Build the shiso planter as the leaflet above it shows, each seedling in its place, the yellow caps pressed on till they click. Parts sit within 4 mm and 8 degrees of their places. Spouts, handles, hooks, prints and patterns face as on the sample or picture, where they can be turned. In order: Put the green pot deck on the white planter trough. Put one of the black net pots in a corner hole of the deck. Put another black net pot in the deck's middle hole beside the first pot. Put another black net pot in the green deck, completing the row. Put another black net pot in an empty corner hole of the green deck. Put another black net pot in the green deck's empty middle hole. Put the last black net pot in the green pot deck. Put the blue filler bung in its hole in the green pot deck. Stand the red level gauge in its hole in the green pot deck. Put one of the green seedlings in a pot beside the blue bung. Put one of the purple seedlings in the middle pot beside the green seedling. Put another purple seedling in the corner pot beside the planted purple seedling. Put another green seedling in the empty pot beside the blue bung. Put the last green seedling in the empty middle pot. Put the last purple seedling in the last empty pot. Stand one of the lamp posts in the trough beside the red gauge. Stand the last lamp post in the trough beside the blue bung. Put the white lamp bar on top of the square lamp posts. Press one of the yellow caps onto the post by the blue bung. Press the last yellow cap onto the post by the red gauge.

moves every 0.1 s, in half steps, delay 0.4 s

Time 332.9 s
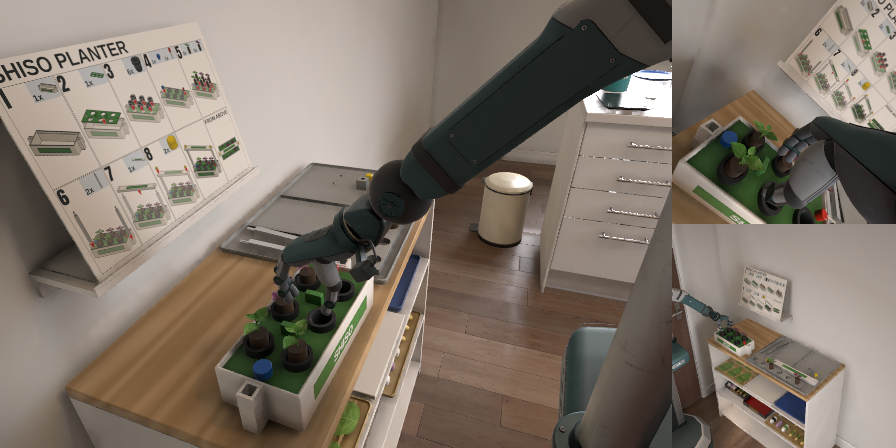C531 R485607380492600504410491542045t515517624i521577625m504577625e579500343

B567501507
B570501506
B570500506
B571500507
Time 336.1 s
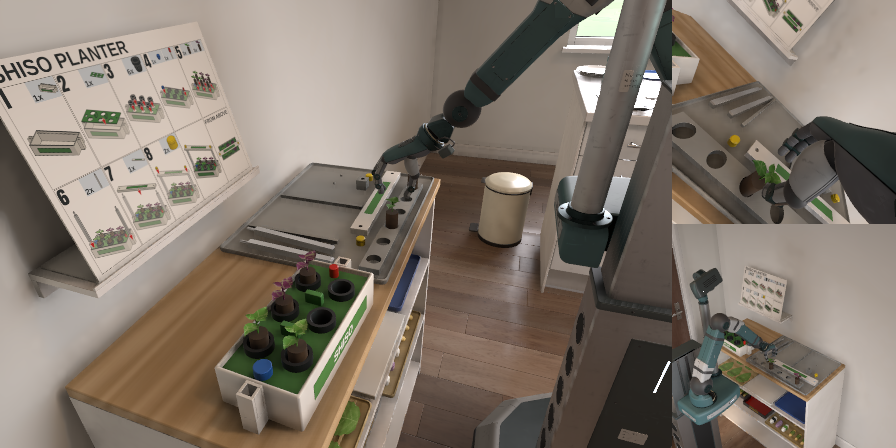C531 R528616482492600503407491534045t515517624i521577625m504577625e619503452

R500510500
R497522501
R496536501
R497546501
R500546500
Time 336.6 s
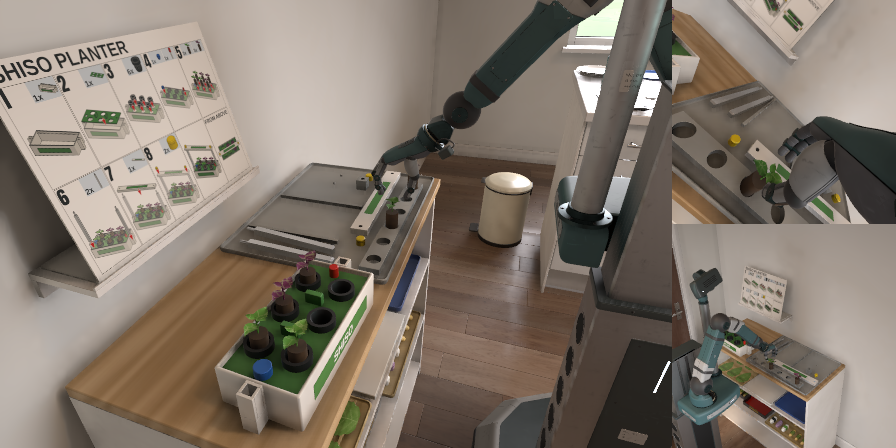C531 R528616482492600503407491534045t515517624i521577625m504577625e618503453

R500538500t500506500i500495500m500495500
R500524500
R500514500i500495500m500495500
R502506501i500499500m500499500
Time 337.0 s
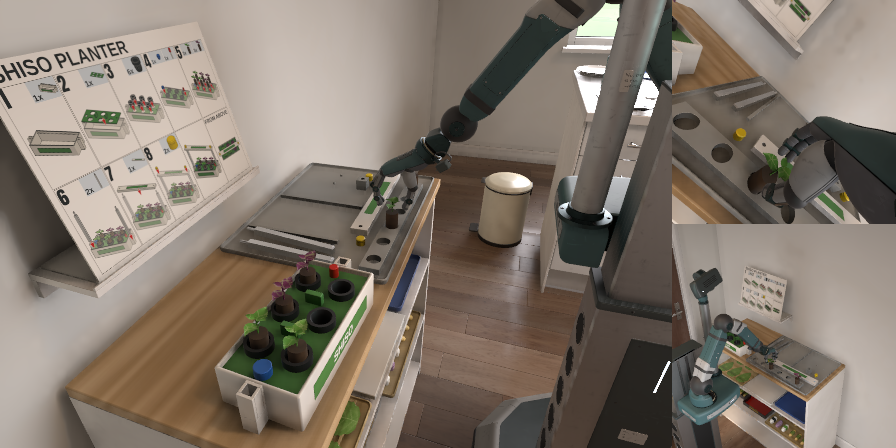C531 R527626482492600503407491534045t515517624i521577625m504577625e612507455

Rt500505499i500497499m500498499
Rt500501500i500498500m500499500
Rt500503500i500497500m500498500
Rt500503500i500497500m500496500
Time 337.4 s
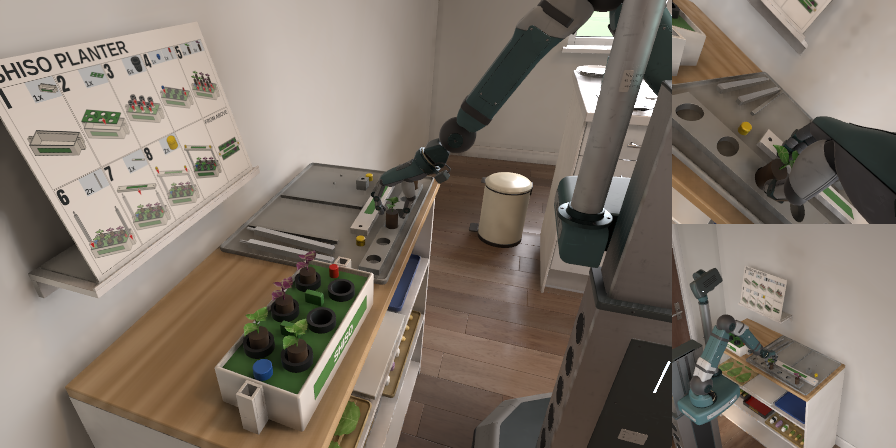C531 R527629482492600503407491534034t515523624i521572625m504572625e610509456

Ri500496500m500495500
Rt500504500i500496500
Rt500499500i500501500m500496500
Rm500495500
Rt500501500i500499500m500501500
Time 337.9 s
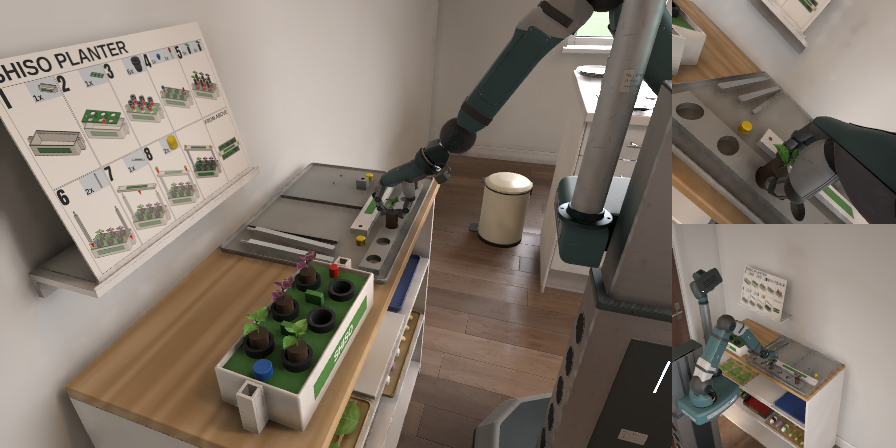C531 R527629482492600503407491534027t515526624i521568625m504568625e610509456

Rt501506499i500495500m500501500
Ri500496500
Rt500505499i500497499m500499499
Ri500497499
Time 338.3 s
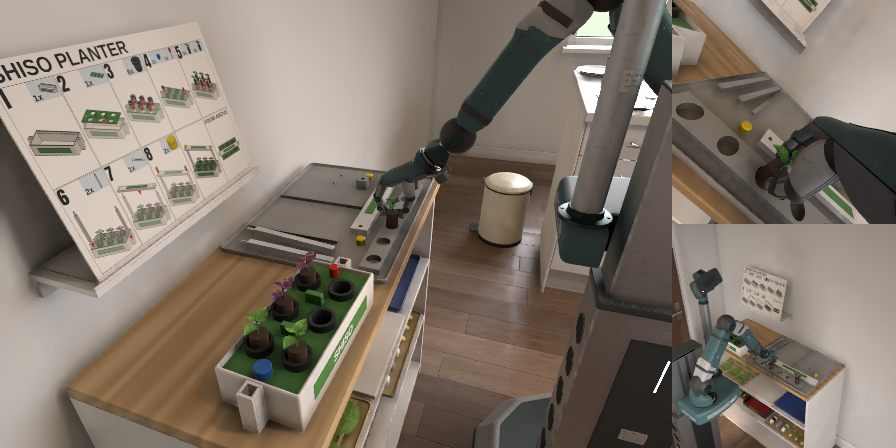C531 R527629482492600503407491534026t515525624i521568625m504564625e610509456

hold
Rm500499500
hold
R500492500
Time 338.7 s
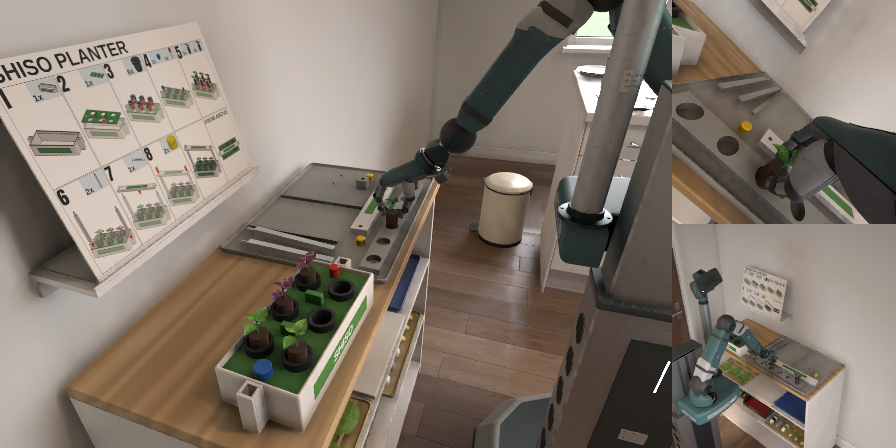C531 R527629482492600503407491534024t515527624i521567625m504566625e610509456

R500482500
R501464498
R501448498
R500436500
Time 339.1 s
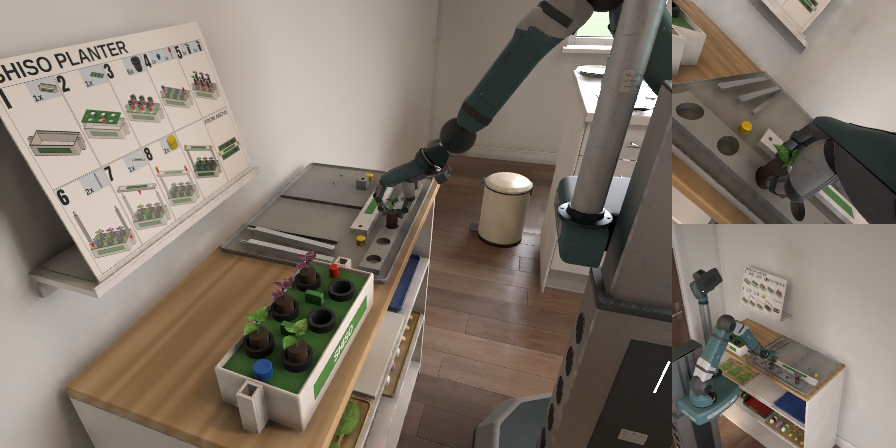C531 R527629482492600503407491534023t515528624i521566625m504565625e610509456

R500430500
R500436500i500497499
R498444499
R498458499m500499500
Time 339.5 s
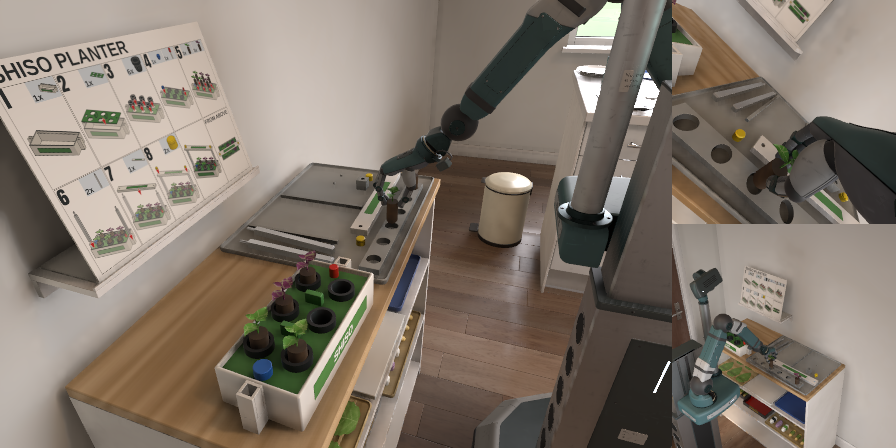C531 R527621482492600503407491534023t515528624i521566625m504565625e614506454

R498468499
R498476499
R498486499
R501494498t501504500
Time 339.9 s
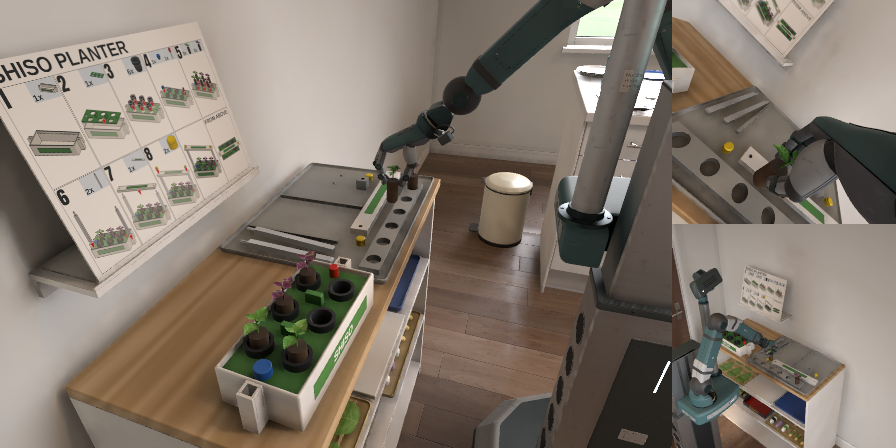C531 R527607482491600503407491534022t515528624i521566625m504565625e622501451

hold
hold
R500500500500500500500t501505499i500496500m500498500
hold
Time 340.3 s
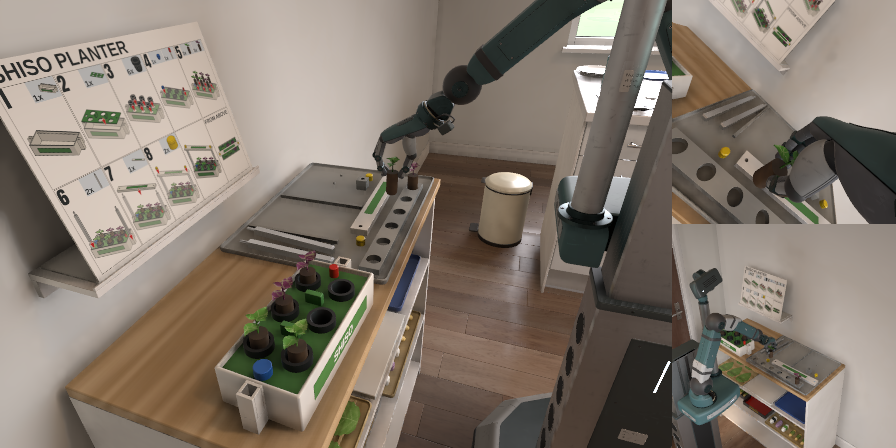C531 R527603482492600503406491534022t515528624i521566625m504565625e625499450

hold
hold
B495500500
B487500499
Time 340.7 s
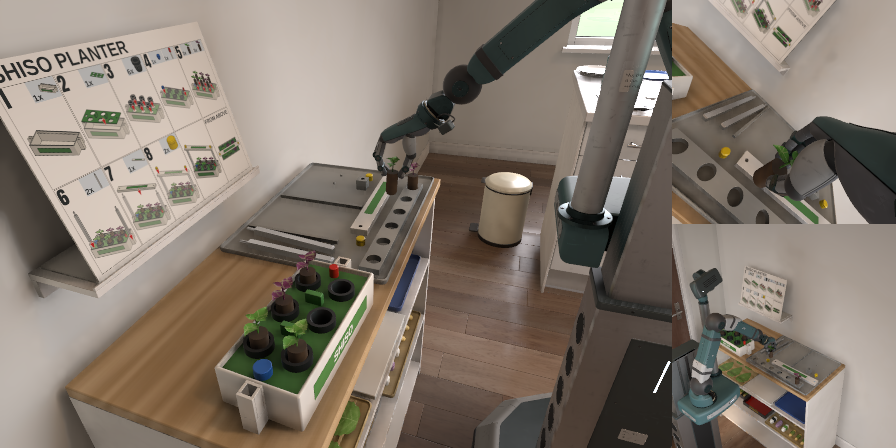C531 R527603482492600503406491534021t515529625i521566625m504564625e625499450

B478500498
B470500497
B462500496
B454500494
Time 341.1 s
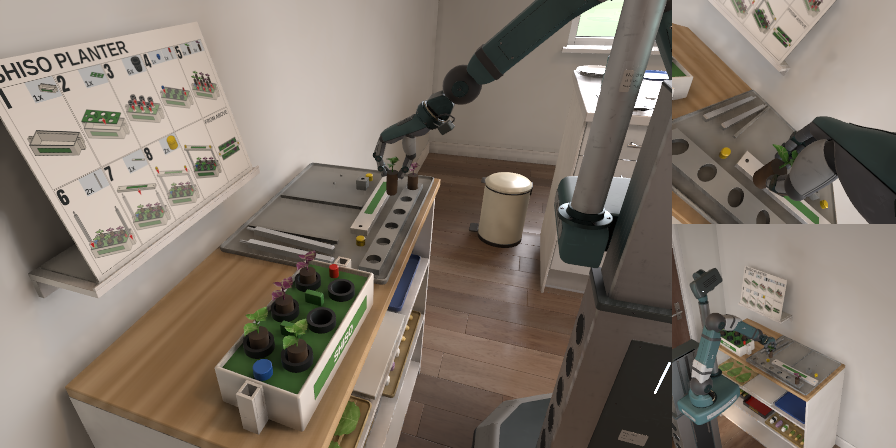C531 R526603481491600503407491534021t515529625i521565626m504564625e625499449

B447500493
B442500493
B438501493
B434501493
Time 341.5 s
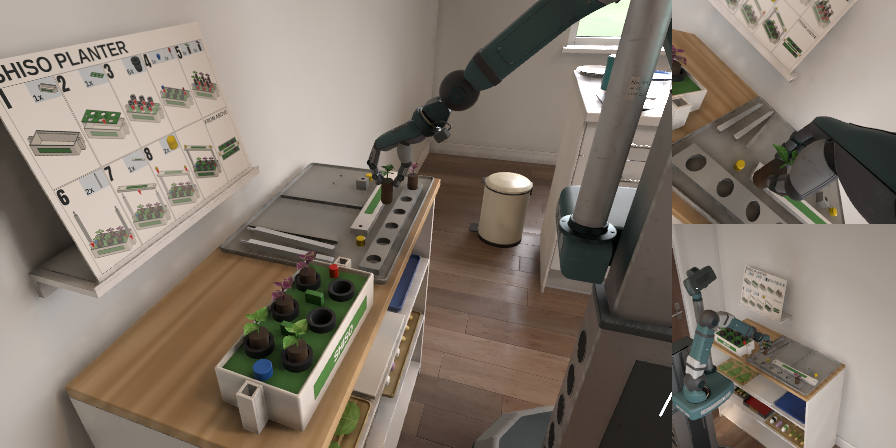C531 R522603469492600503407491535021t515529625i521565626m504564625e621499438

B432500494
B431500494
B430501492
B431501492
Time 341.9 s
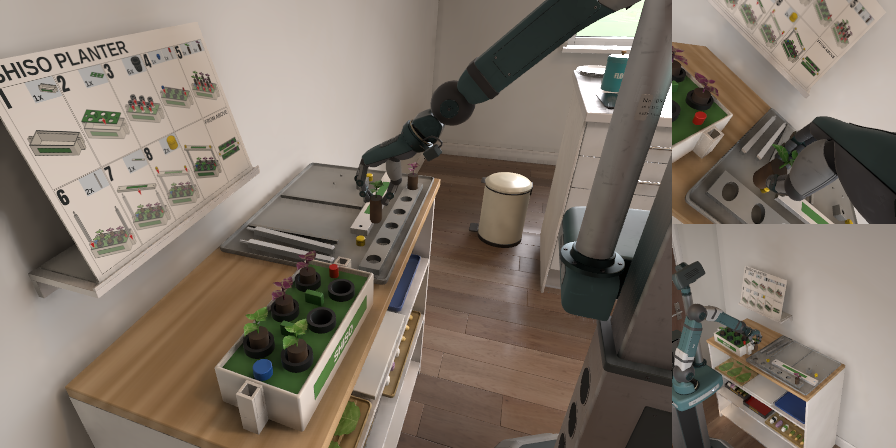C531 R513603444492600503408491538021t515529625i521565626m504564625e610499409

B434500494
B439500495
B443500494
B448500494
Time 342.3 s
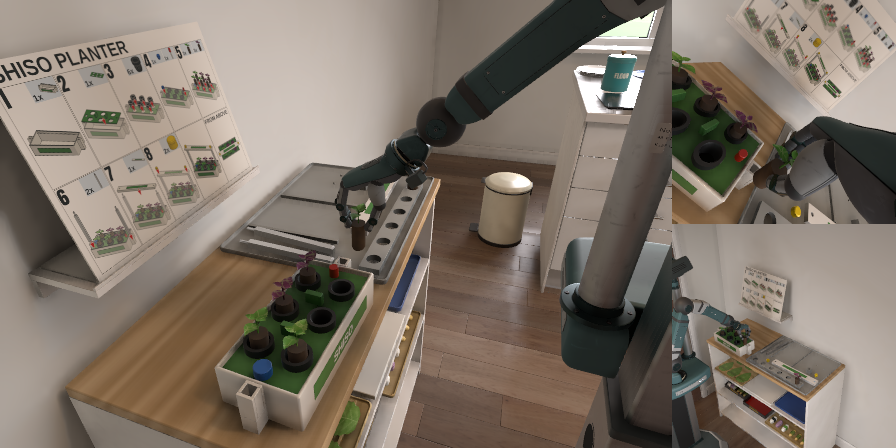C531 R504603422492600504408491539021t515529625i521565626m504564625e601499388

B455500495
B462500495
B471500496
B480500497
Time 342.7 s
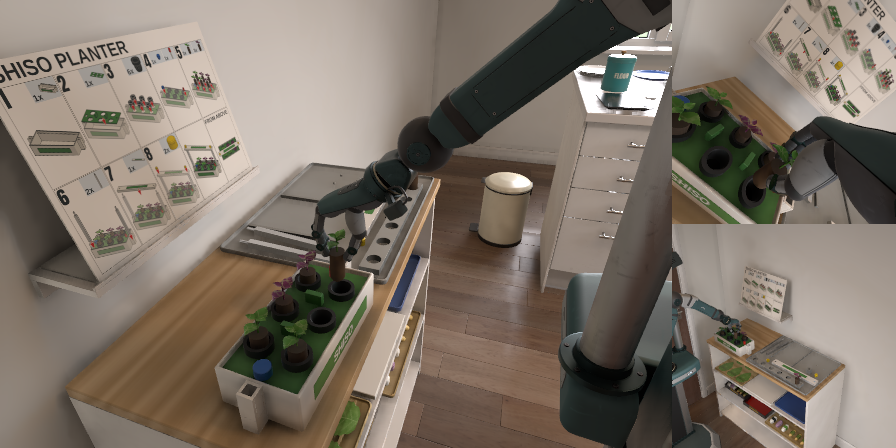C531 R494603400492600504409491541021t515529624i521565626m504564625e591499364

B488500499
hold
hold
hold
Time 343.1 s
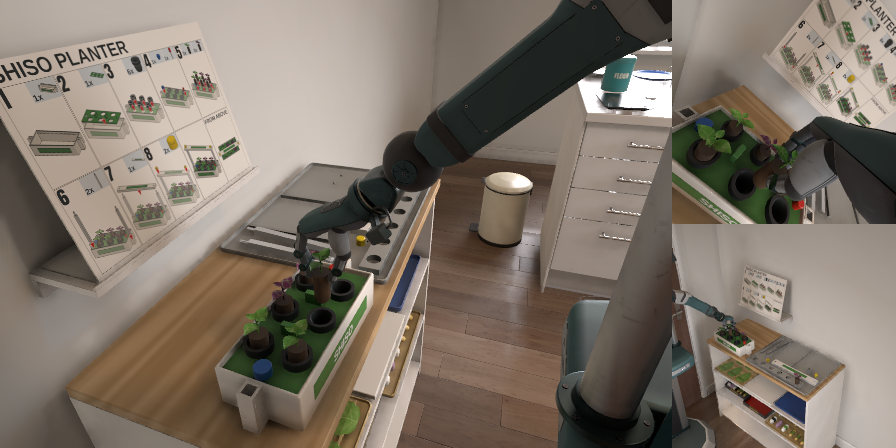C531 R488603387492600504410491542021t515529624i521565626m504564625e584499349

hold
hold
R501506496
R500512494
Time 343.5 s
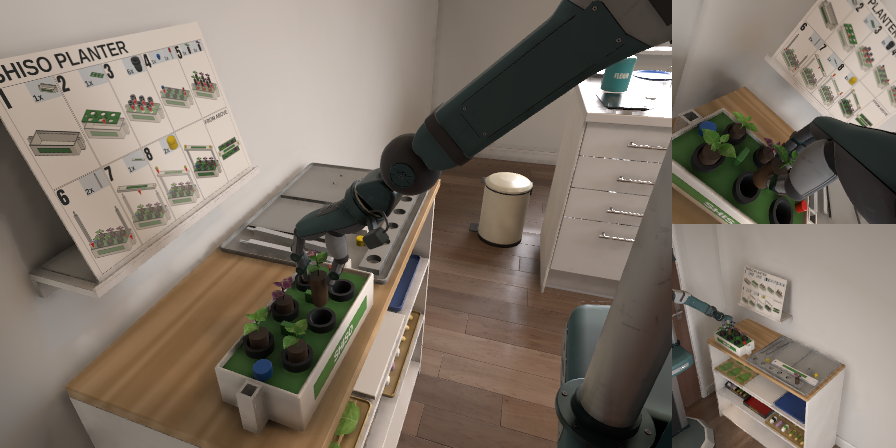C531 R488603386492600504410491542021t515529624i521565626m504564625e583499346

R500518494500498500500
R499522496
R501518498
R500510500
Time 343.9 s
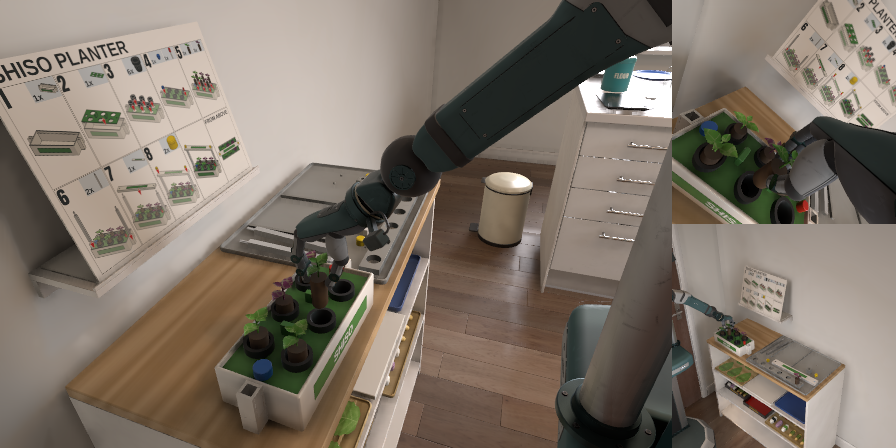C531 R488604385492600504410491542021t515529624i521565626m504564625e582500346

R500504500
R502502501
hold
hold
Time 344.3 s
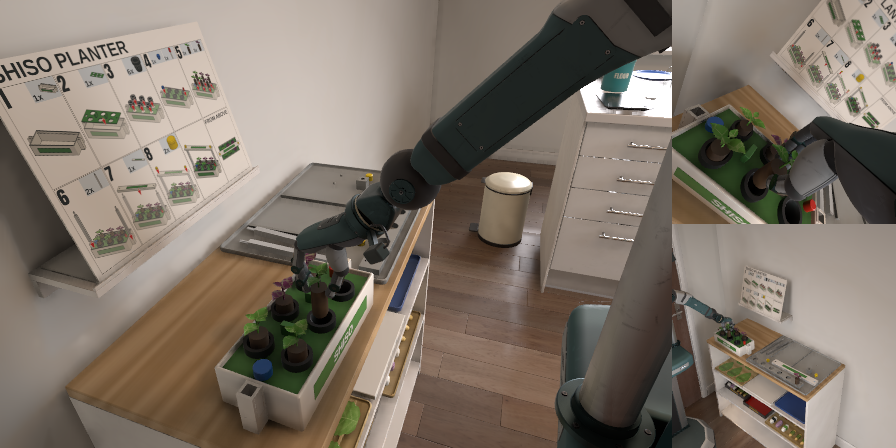C531 R488608385492600504409491541021t515529624i521565626m504564625e580501347

hold
R501504504
R502508507500502500500t500505499m500498499
R502510505
R501512503
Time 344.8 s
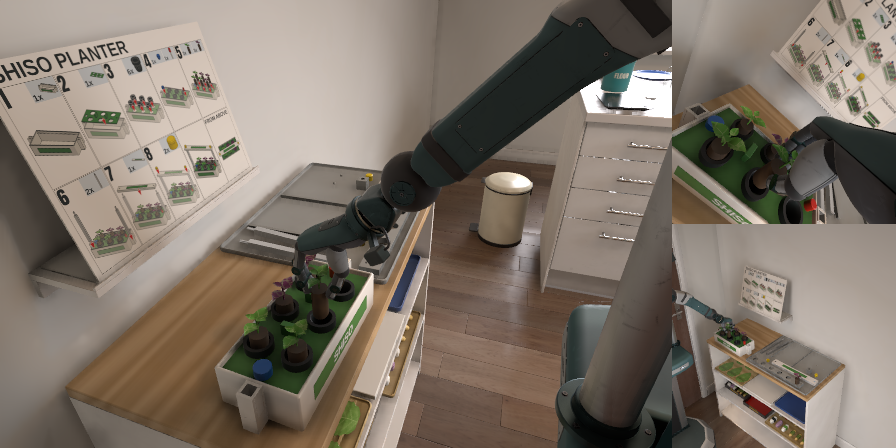C531 R488608385492600504409491541021t515529624i521565626m504564625e580501347

R500522500
R500530500
R503534499
R503532499
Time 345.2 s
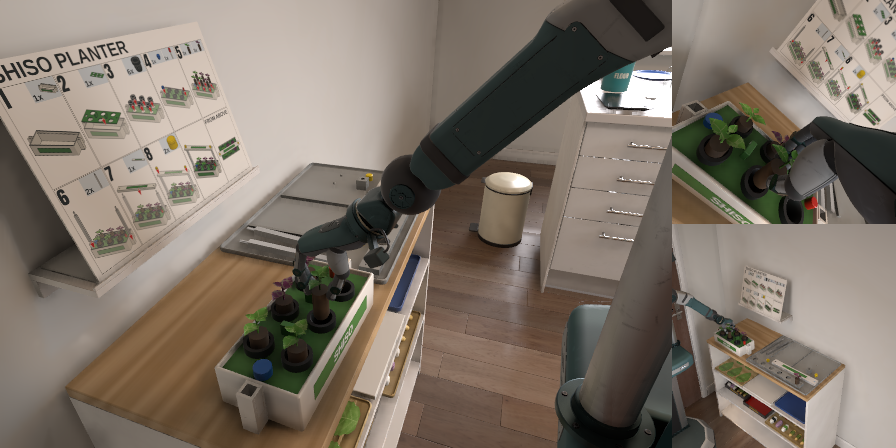C531 R488610386492600504410491542020t515529625i521565626m504563625e580501347

R500524500
R500516500
hold
hold
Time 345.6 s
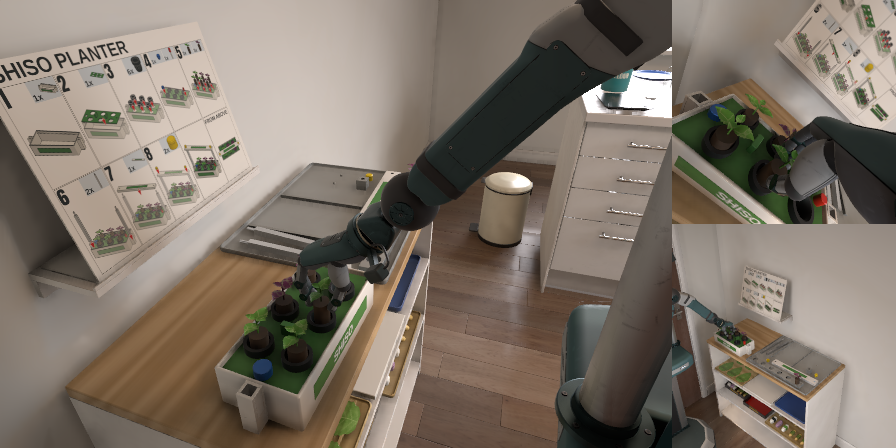C531 R488617386492600504410491542020t515529625i521565626m504563625e576503349

hold
Rt500503500i500498500m500499500
Rt501500500i500499500m500499500
Rt500498500i500502500m500502500
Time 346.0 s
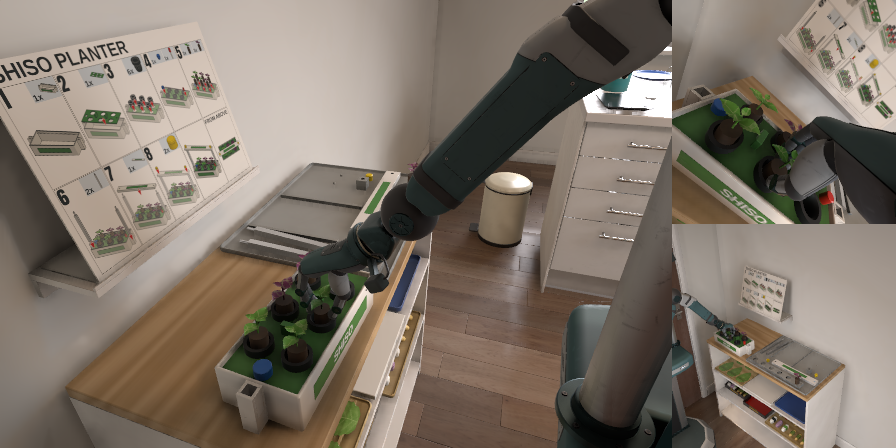C531 R488620386492600504410491542020t515529625i521565626m504563625e574505350

Rt500496500i500505500m500505500
Rt500495500i500506500m500507500
hold
Ri500501500
hold
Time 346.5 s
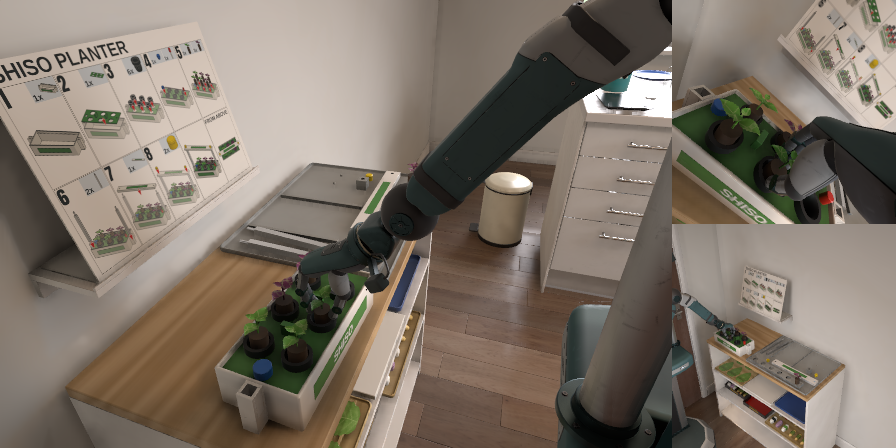C531 R488620386492600504410491542022t515527625i521566626m504564625e574505350

Rt500500499
hold
hold
hold
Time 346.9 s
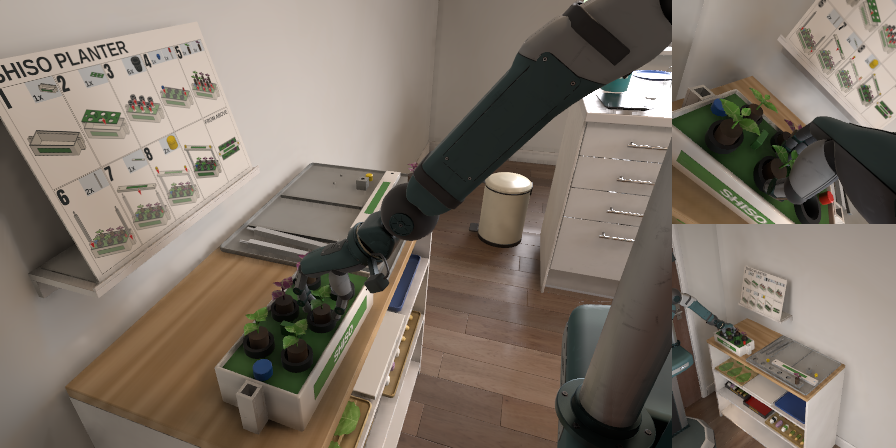C531 R488620386492600504410491542033t515523624i521570626m504571625e574505350

hold
R500490500
R500478500t500494500i500506499m500506500
R500462500
R500450500
R502452501i500502500
R501462503
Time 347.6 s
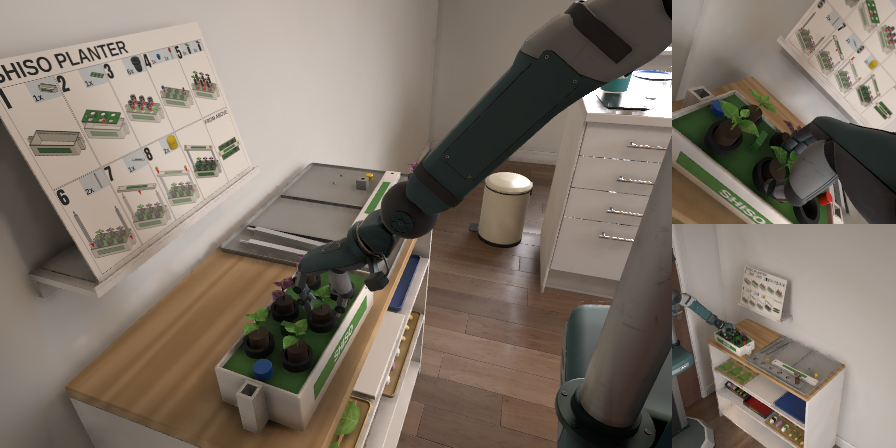C531 R488618386492600504410491542033t515523624i521571626m504571625e574504350

R498480506
R495496507
R498502506500502500500
R499502502
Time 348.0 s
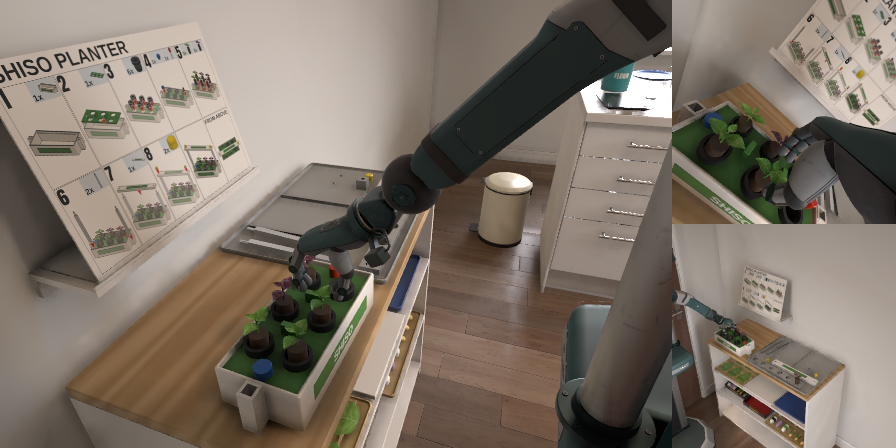C531 R488608386492600504410491542044t515517624i521576625m504576625e581501347

R500502500500500500500
R500500500
hold
hold
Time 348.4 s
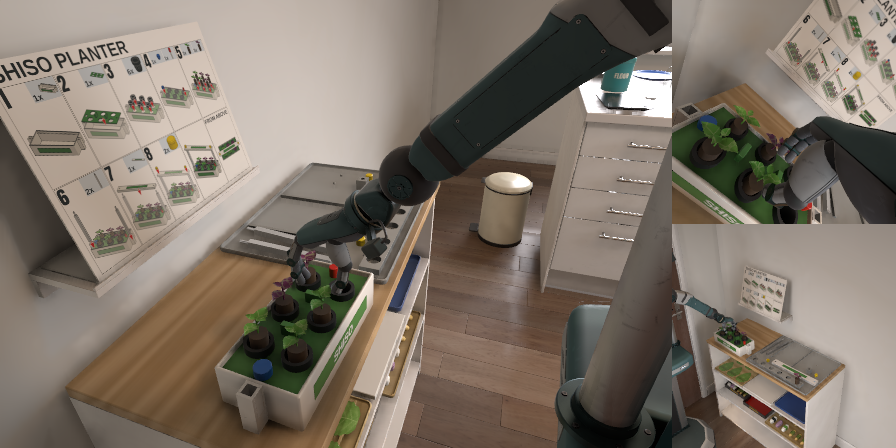C531 R488607387492600504410491543044t515517624i521577625m504577625e580501347

R501500498
B503500500
B509500500
B516500501
B523500502
B530500502
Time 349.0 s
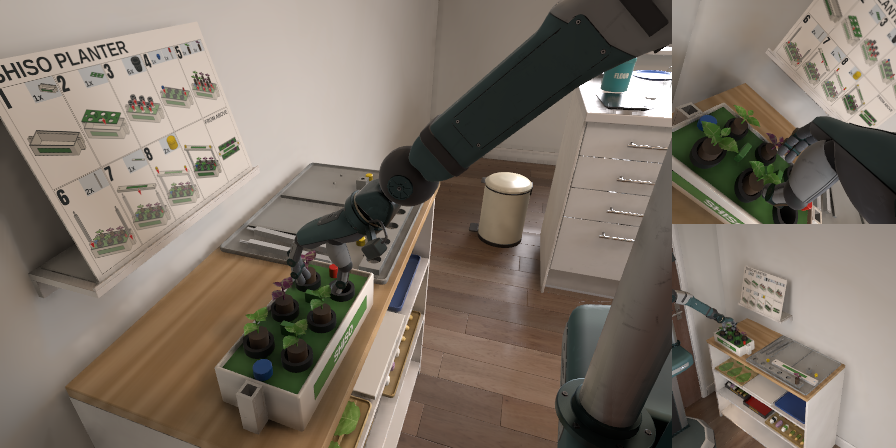C531 R488607387492600504410491542044t515517624i521577625m504577625e581501348

B536500503
B541500504
B546500504
B551500504
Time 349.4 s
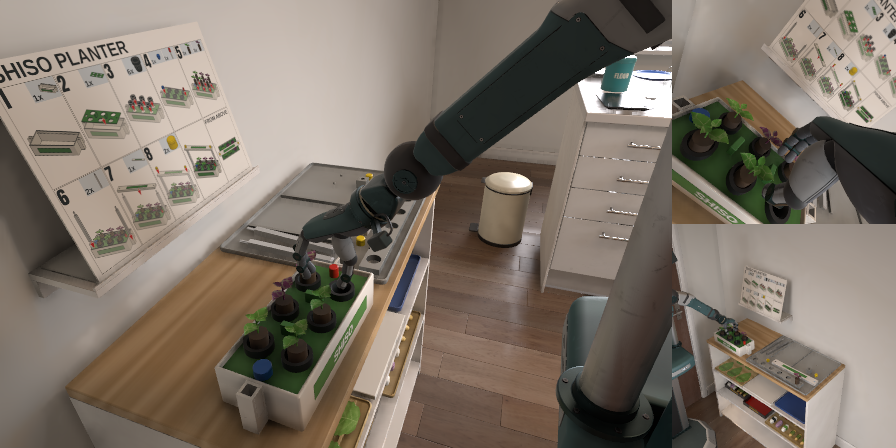C531 R490607392492600504410491542044t515517624i521577625m504577625e583501353

B556500505
B560500505
B563500505
B567501505
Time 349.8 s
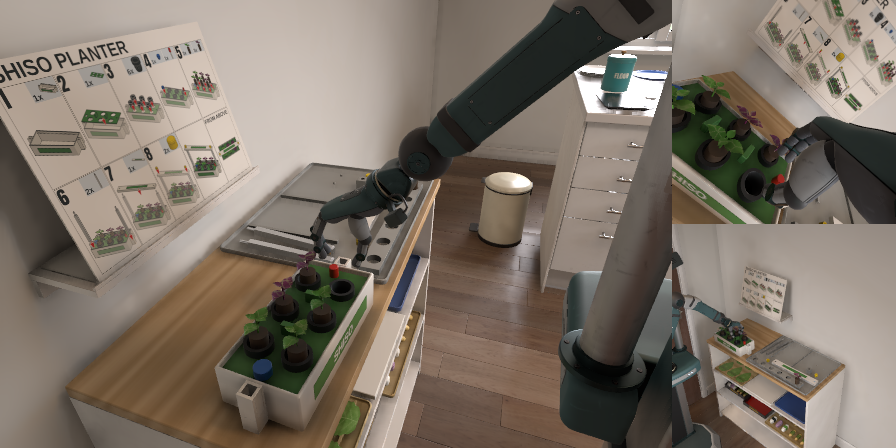C531 R497607407492600504409491542044t515517624i521577625m504577625e590501369

B569501505
B571500504
B572500504
B573500506
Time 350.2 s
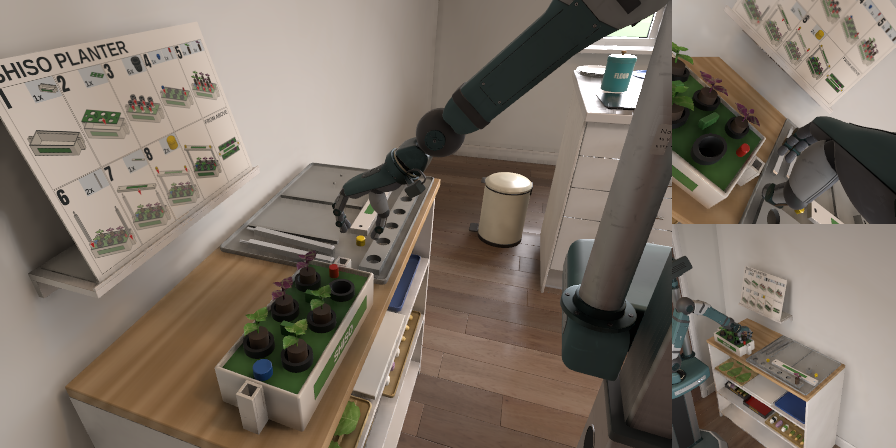C531 R506607429492600504409491540044t515517624i521577625m504577625e600501392

B573501506
B572501505
B571500504
B569500503
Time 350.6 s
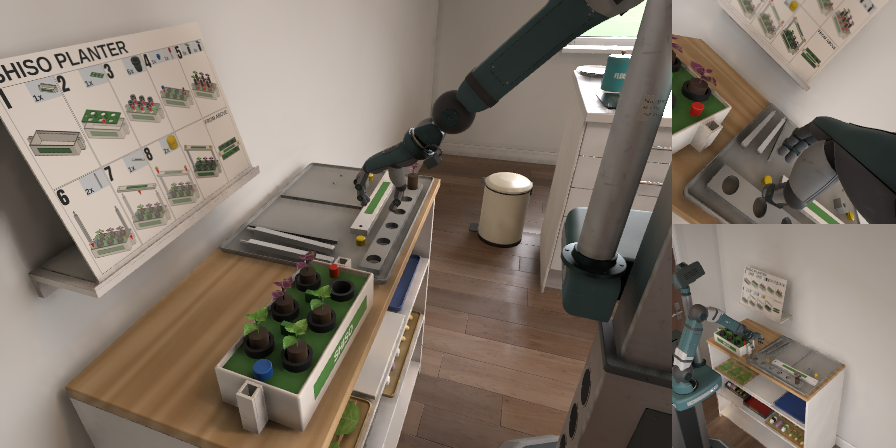C531 R518607456492600504408491539044t515517624i521577625m504577625e612501420

B567500505
B563500505
B560500505
B556500505
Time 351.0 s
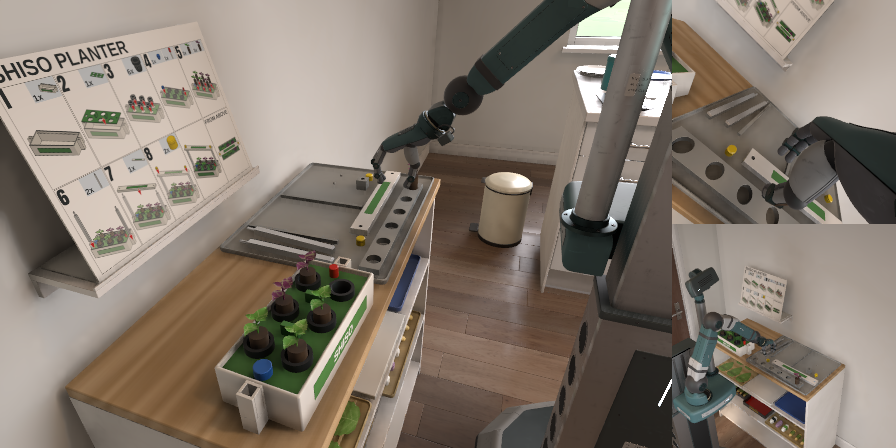C531 R528607483492600504408491537044t515517624i521577625m504577625e623501448

B551500504
B546500504
B541500504
B535500503
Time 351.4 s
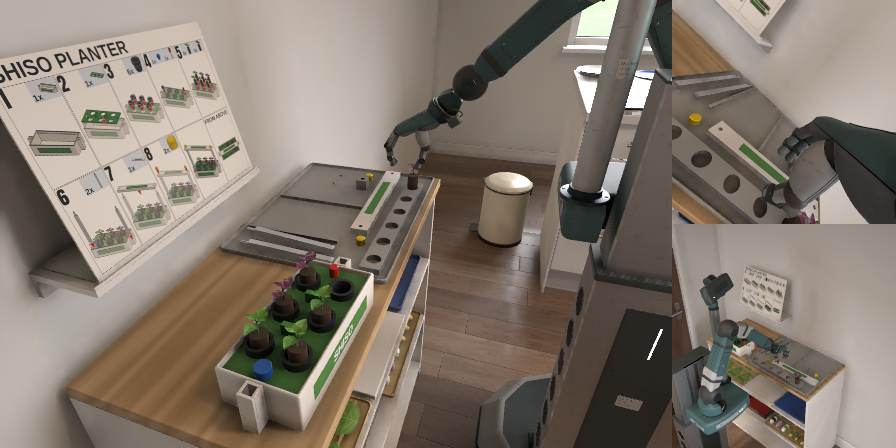C531 R538607507492600503407491536044t515517624i521577625m504577625e633501474

B529500502
B522500501
B516500501
B510500501
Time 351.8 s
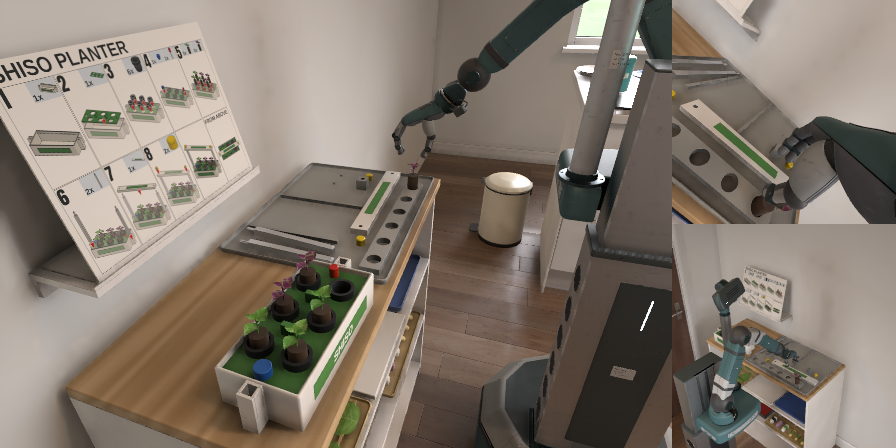C531 R545607525492600503407491535044t515517624i521577625m504577625e640501493

hold
hold
hold
hold
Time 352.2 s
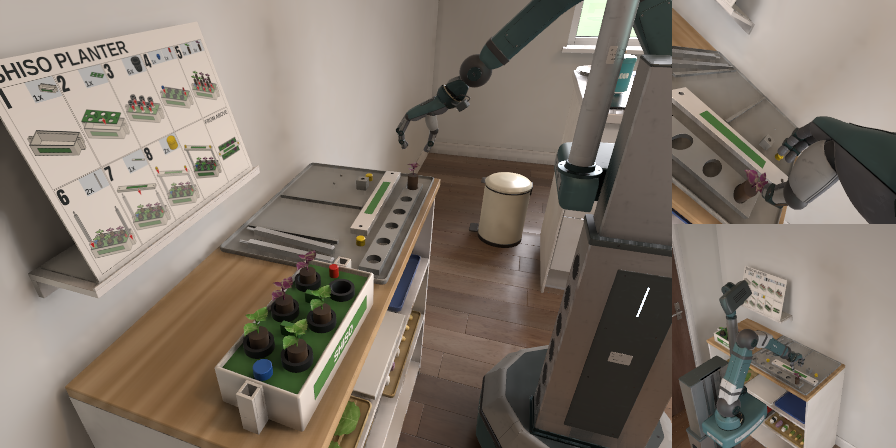C531 R548607534492600503407491535044t515517624i521577625m504577625e644501502

hold
hold
hold
R500510500
